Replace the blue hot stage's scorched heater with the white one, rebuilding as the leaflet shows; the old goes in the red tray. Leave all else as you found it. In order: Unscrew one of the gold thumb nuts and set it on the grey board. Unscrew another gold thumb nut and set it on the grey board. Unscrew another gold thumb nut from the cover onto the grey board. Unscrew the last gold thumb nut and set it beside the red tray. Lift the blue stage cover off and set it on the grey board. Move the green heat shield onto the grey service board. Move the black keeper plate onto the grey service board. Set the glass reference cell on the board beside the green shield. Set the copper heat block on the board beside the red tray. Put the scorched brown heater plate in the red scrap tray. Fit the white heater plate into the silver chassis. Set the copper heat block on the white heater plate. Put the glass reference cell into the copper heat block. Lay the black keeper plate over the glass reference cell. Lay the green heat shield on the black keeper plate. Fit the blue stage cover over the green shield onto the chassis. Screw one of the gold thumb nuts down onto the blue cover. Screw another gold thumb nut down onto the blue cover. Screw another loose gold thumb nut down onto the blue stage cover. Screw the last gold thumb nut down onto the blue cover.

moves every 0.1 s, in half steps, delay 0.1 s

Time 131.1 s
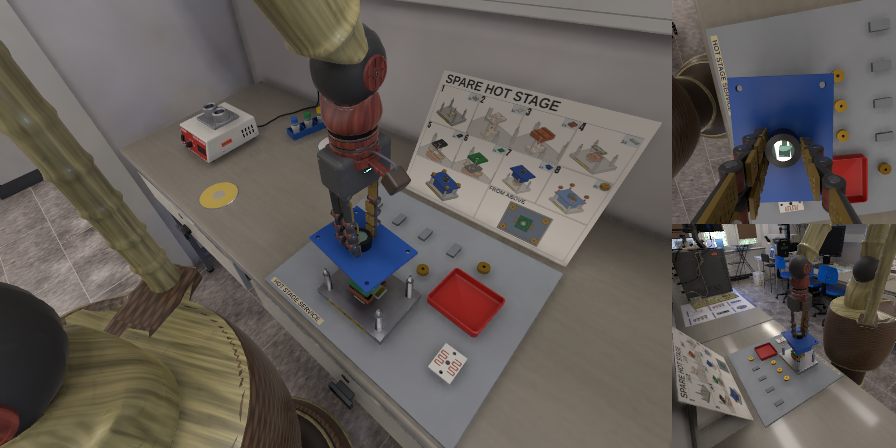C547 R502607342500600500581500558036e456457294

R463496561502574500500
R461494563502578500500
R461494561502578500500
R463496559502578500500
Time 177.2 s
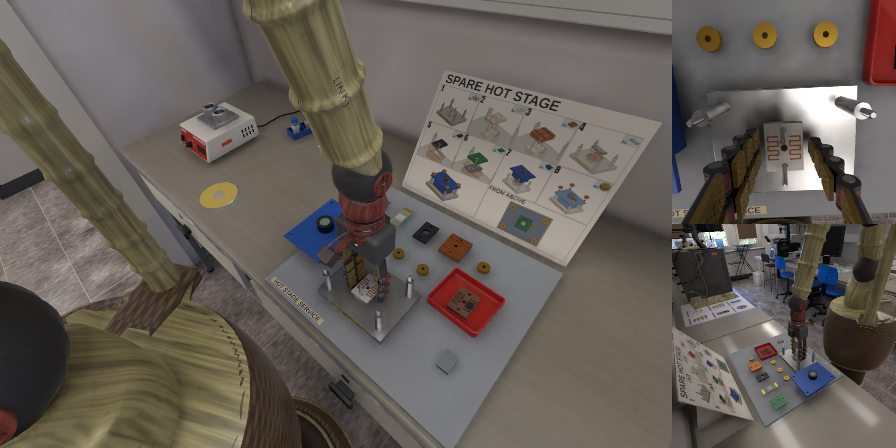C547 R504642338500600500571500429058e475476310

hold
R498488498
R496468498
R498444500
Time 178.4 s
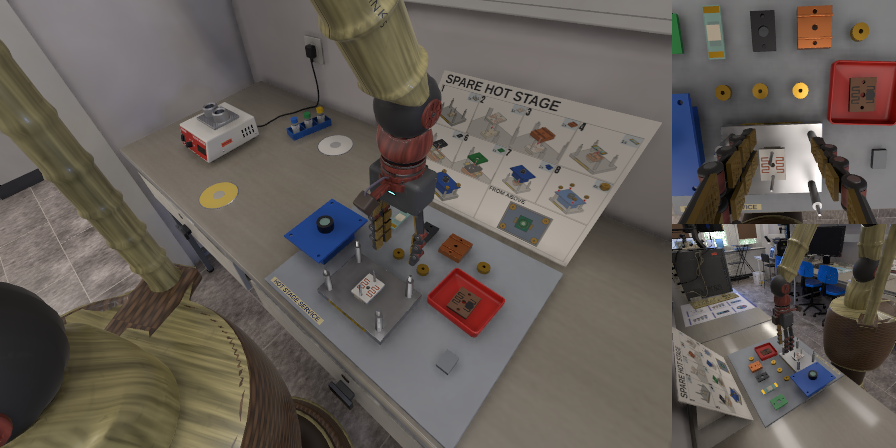C547 R522623347499600500572500430060e473469305

R594496546
R592500546
R583510541
R569526534
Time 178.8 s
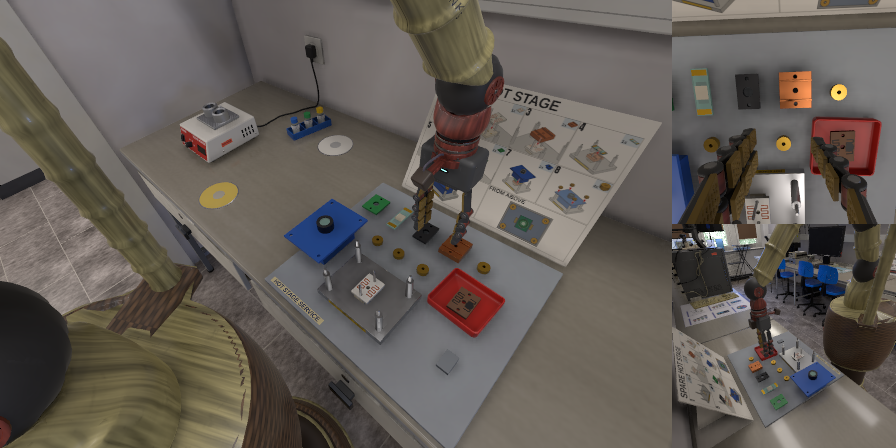C547 R543623358499600500572501430060e485477312

R552544524
R533556515
R513556507
R502544502
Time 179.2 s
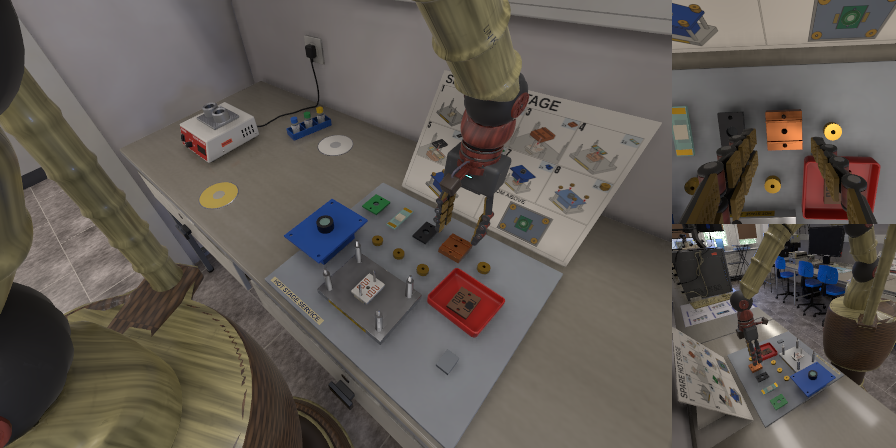C547 R553634363499600499571500430060e495488318

R496522500
hold
R496496498
hold
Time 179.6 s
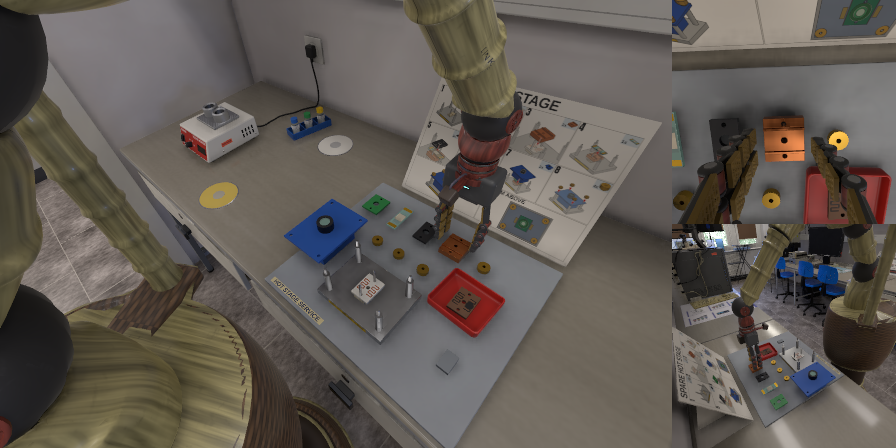C547 R553638363500600500572500430060e497492319

R498502498
R498516498
R498526498
R498528500
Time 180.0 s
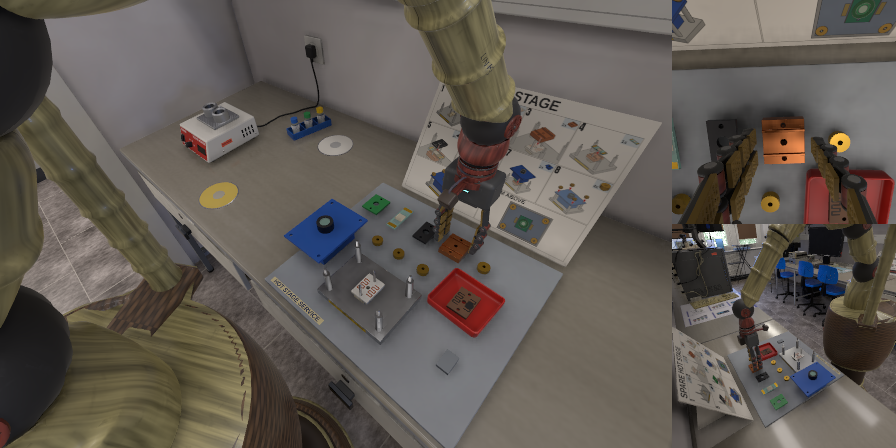C547 R554641363500600500572500430060e498493320

R498520500
R496510498
hold
hold
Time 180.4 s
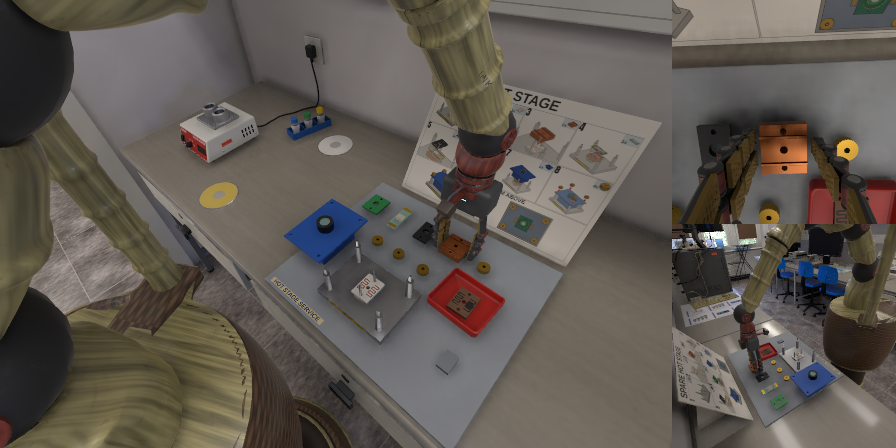C547 R554646363500600500572500430060e499496321

hold
R498496500500500498483
hold
hold
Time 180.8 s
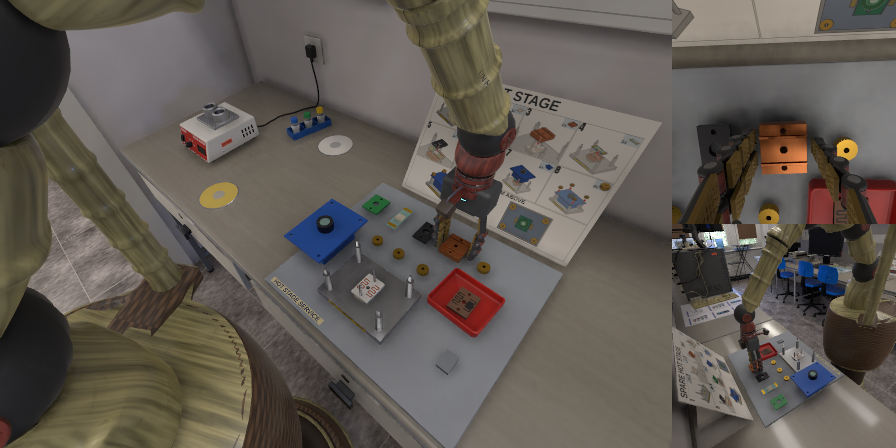C547 R554646363500600500572500430060e499496321

hold
hold
hold
hold
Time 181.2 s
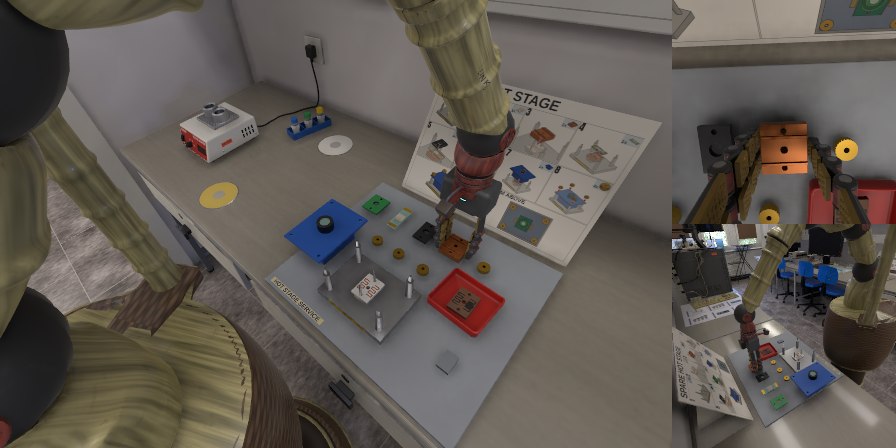C547 R554645363501600500572500430050e499496321

hold
R498490498
R498478498
R496456498
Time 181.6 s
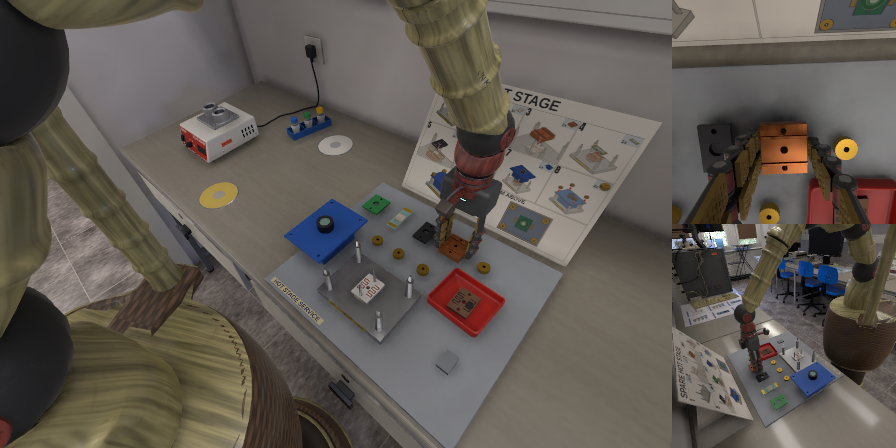C547 R554645363500600500572500430049e499496321

R492432495
R483418493
R469418485
R454430478
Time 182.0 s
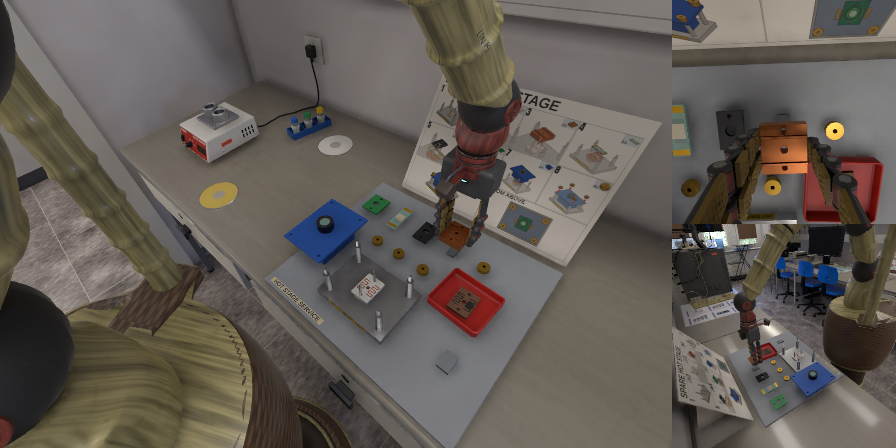C547 R551632362501600500572500430049e494488317

R436448469
R423466461
R411482456
R406490454
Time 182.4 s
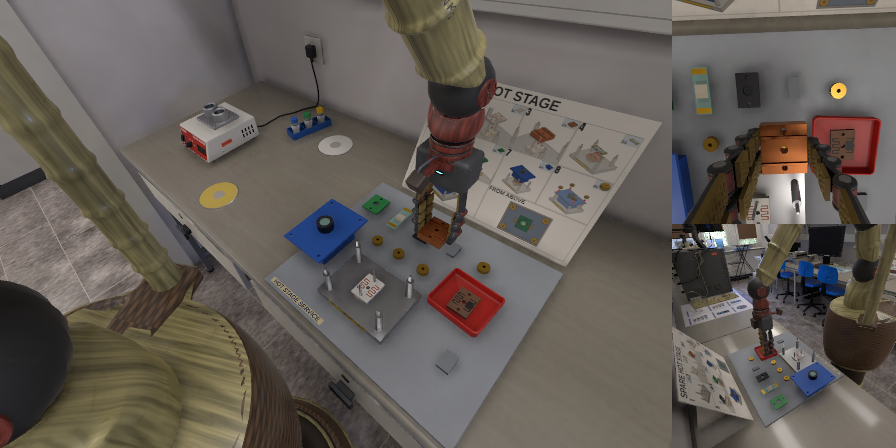C547 R537622355501600500571499430049e483476311

R402494452
R406494452
R410496454
R421498461
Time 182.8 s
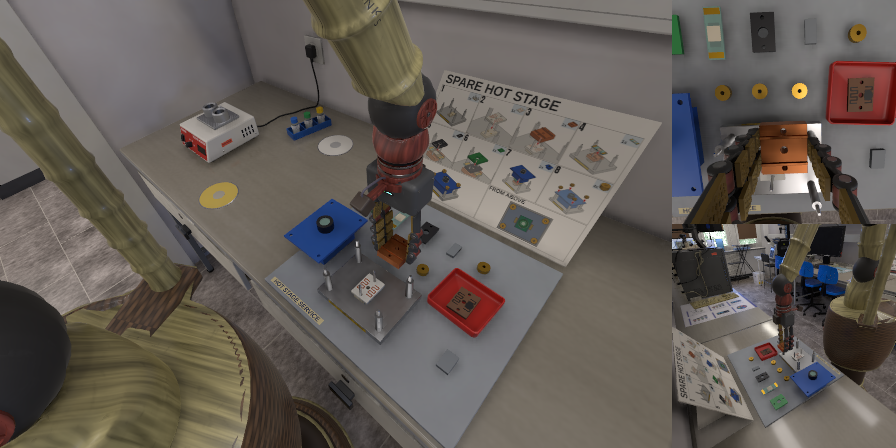C547 R517622345501600500572499430049e472468305

R436508469
R458518478500502502500
R477530488
R488528495
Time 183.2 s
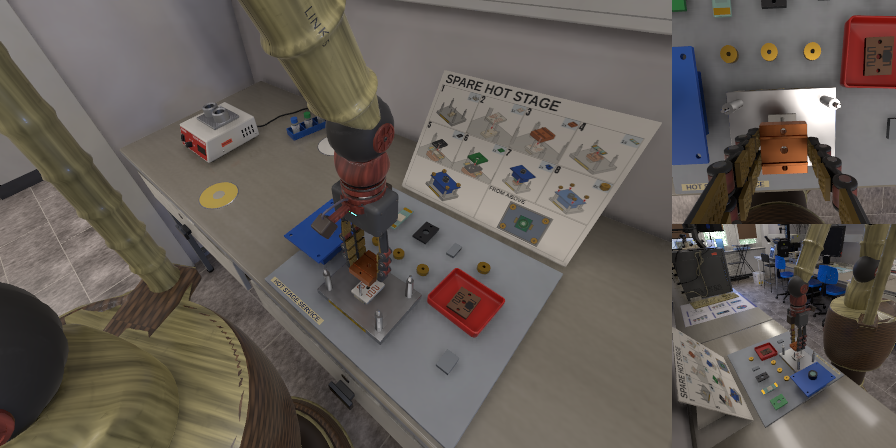C547 R505626339501600500571500429049e466466302

R494514498
hold
hold
hold
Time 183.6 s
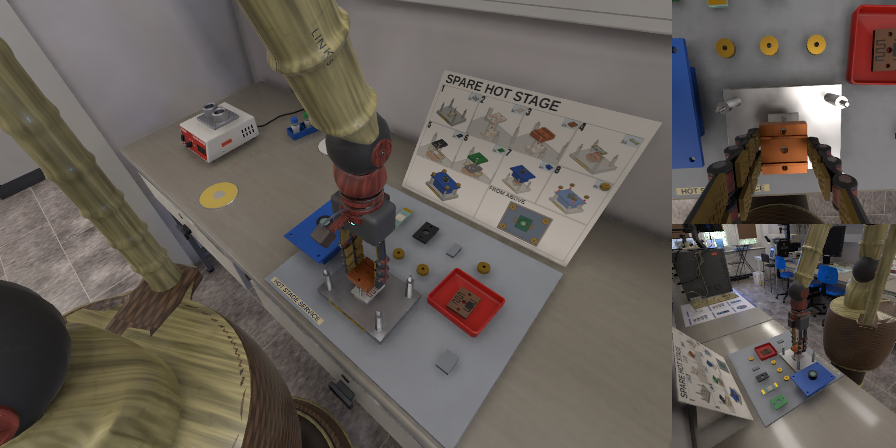C547 R504629338500600500571500430049e468468304

hold
R500500500500498500500
R500504500
R498506500
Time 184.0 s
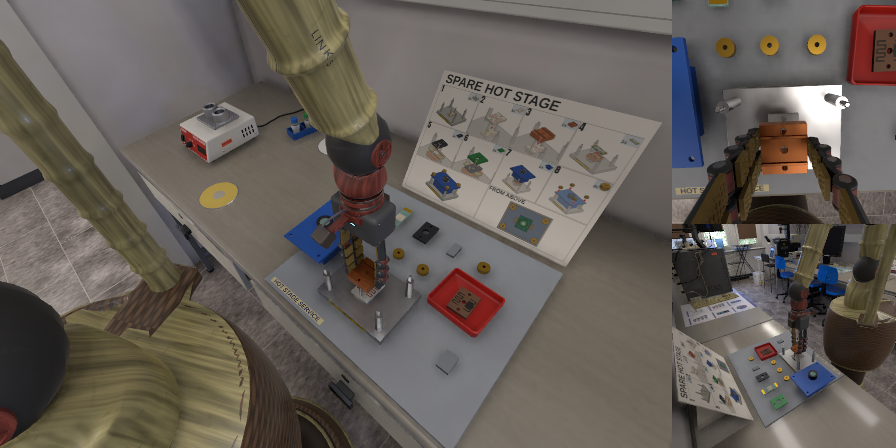C547 R504630338500600500572500430049e468468304

R498506500
R496506498
R498506498
R498506498
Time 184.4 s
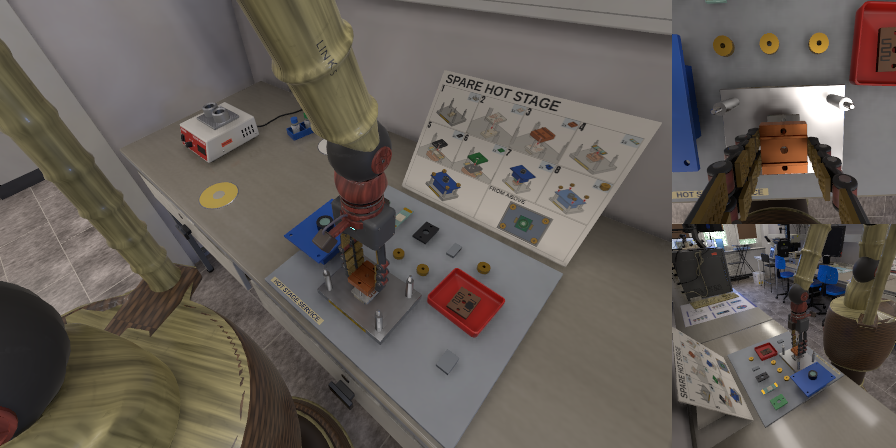C547 R504633338500600500572500430049e469470305

R498506500
R498504500
R498504500
R498506498
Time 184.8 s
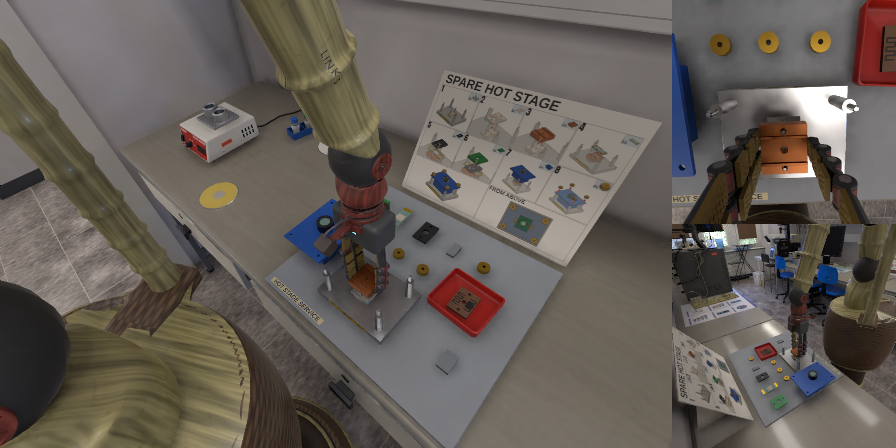C547 R504635339500600500572500430049e471471306

R498506498
R498506498
R496506498
R496506500
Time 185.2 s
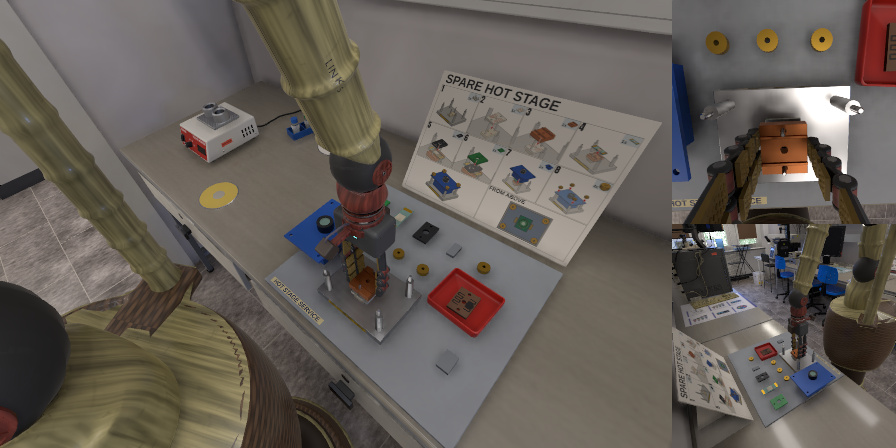C547 R504637338500600500572500430049e472473308

R498504500
R498504498
R498504498
hold
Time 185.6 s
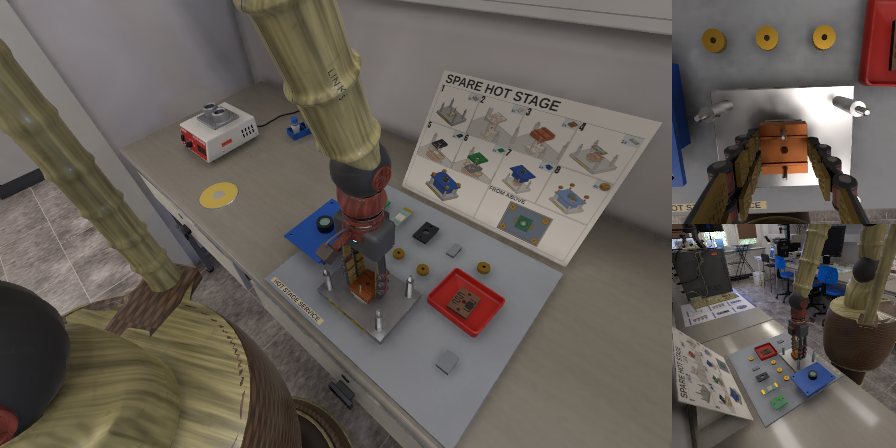C547 R504639338500600500572500430049e473474309

hold
R498494500
hold
hold
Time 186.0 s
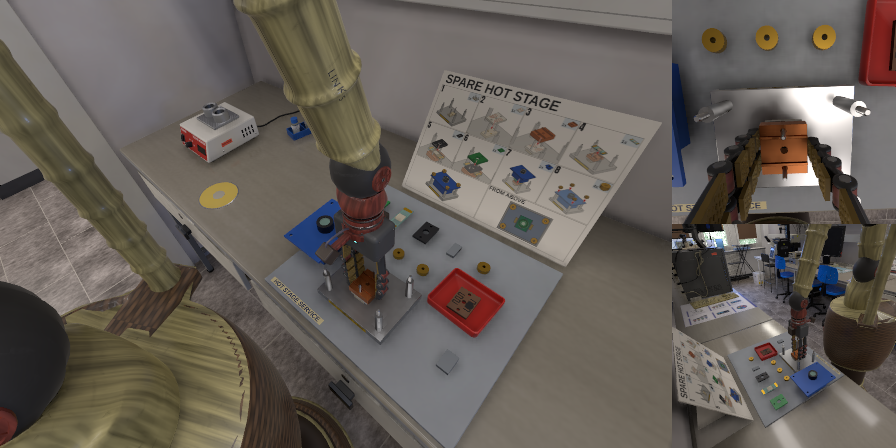C547 R504639339500600500572500430049e473475309

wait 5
R498496498500500500537
hold
hold
R498496500
hold
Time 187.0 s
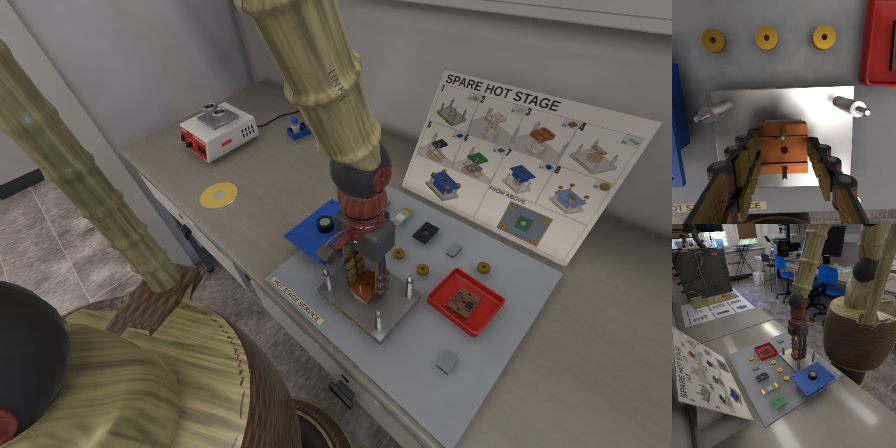C547 R504639338500600500572500430049e473475309

hold
hold
hold
hold
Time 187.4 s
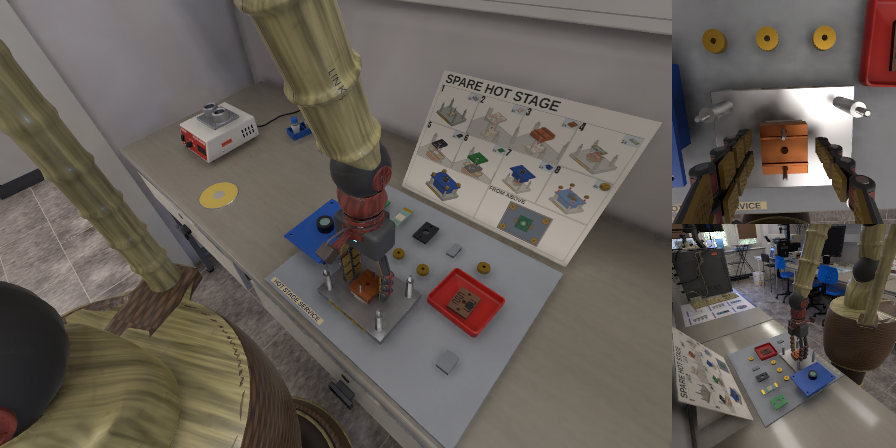C547 R504639339500600500572500430074e473475309

hold
R496494498
R498476498
R498454498
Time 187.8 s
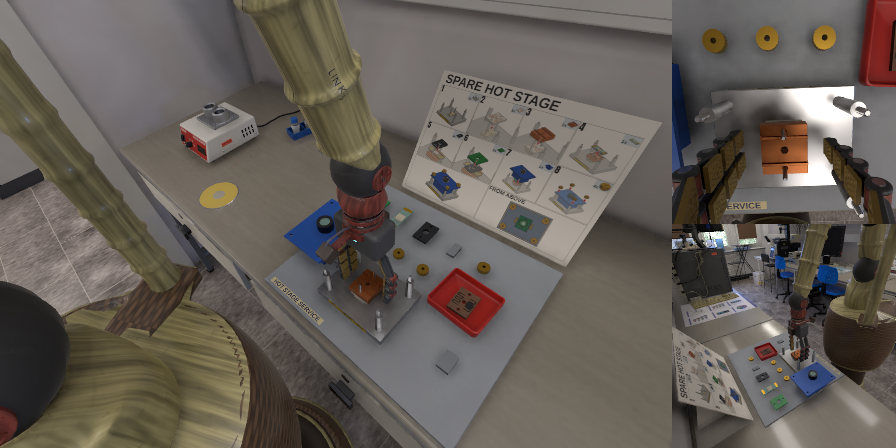C547 R504639339500600500572500430087e473474309

R498434500
R496428500
R503440508500492500500
R508464519500482500500
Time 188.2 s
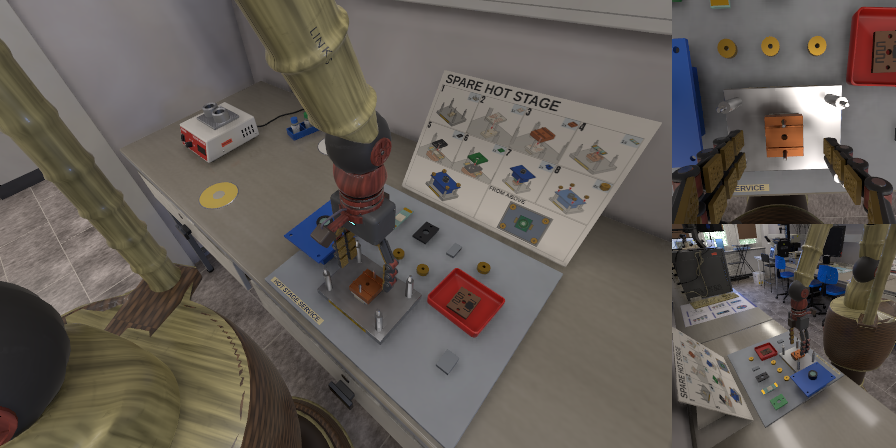C547 R504627339501600500572500430087e466467303

R518484544498464500500
R527494562498444500500
R535496581500428500500
R540496594500416500500
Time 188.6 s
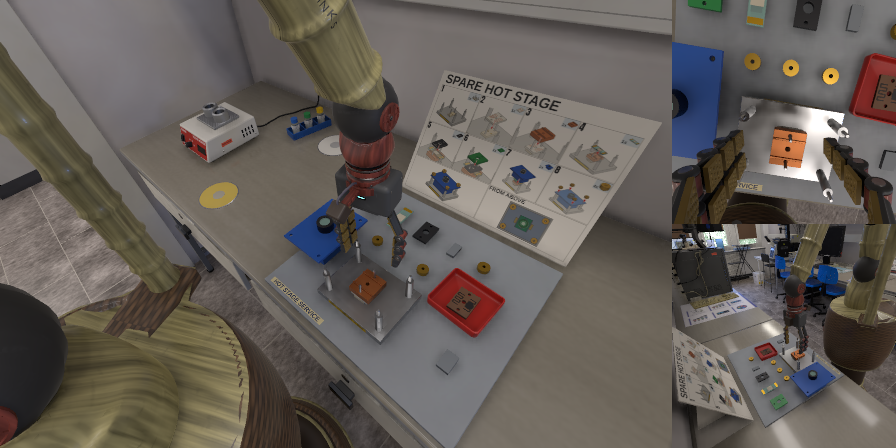C547 R508623347500600500588499452087e467467306

R542496600500412500500
R544496600502410500500
R539500590502410500500
R533506579502410500500
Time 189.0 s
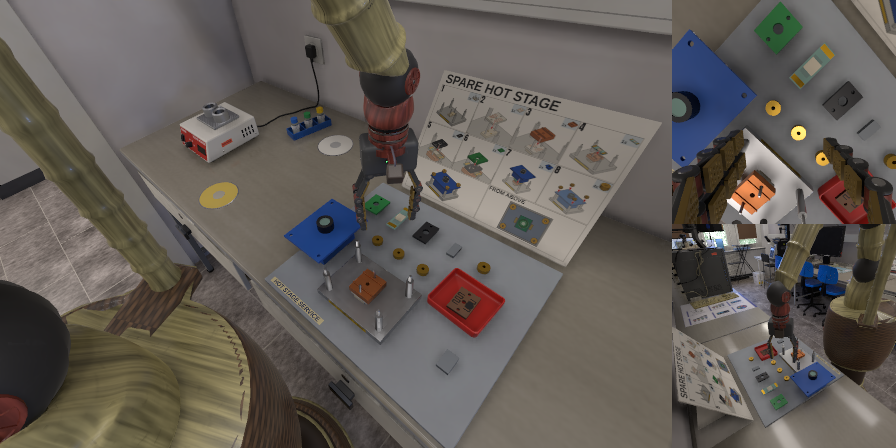C547 R518623369500600499599500515087e473474317

R529514567502422498500
R524524554502438498500
R517544542502464498500
R513562533
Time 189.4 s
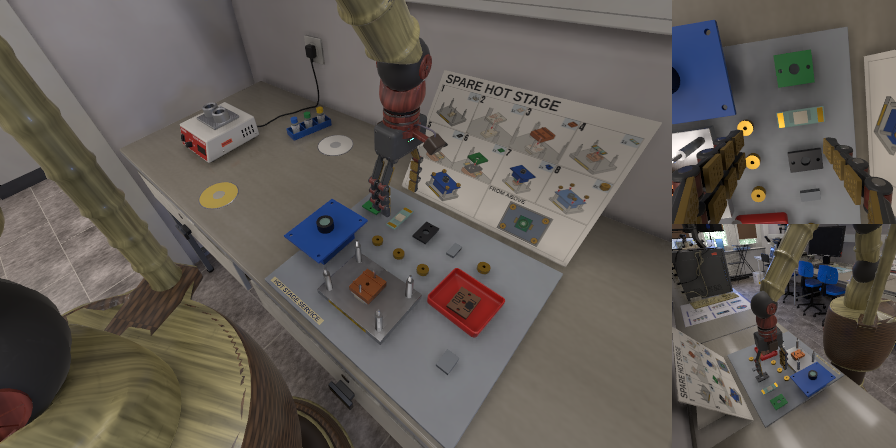C547 R524626385500600499574501567087e478482327

R508566521
R503556508
R498532500
hold
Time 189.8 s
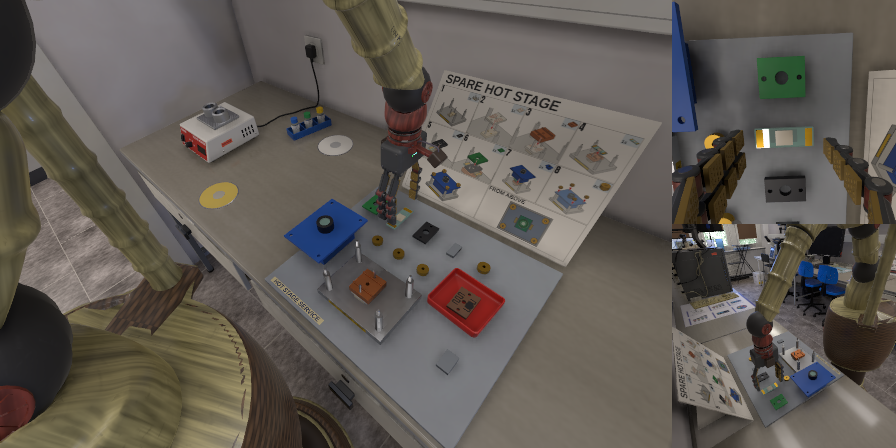C547 R527640390500600499570501571087e483493334

R496496498502500500500
hold
hold
R500508498
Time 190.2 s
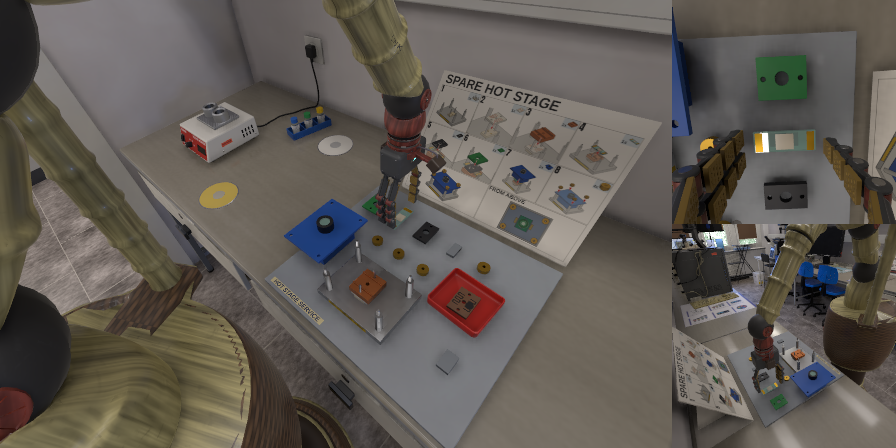C547 R527642390500600500570500571087e483494335

R500518498
R498524498
R498518498
R496510498
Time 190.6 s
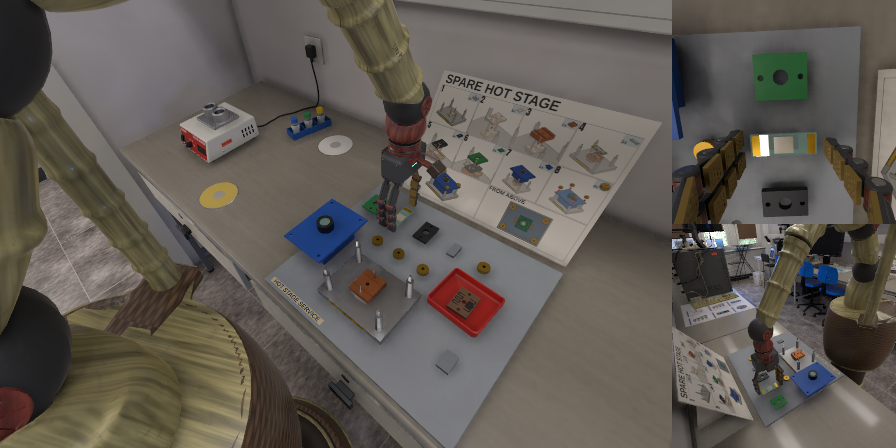C547 R527645390500600500570500571087e485496336

hold
hold
hold
hold
R498496498500500500486
